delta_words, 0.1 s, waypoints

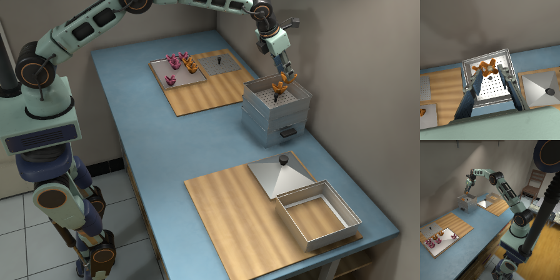R 257 711 1192, 39 89 21, 45 1 -89, 43. Base. Camera 1822, 0 65 76, 100 0 0

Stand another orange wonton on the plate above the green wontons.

R right 23 down 15 near 18 tipright 1 close 2 B500500500
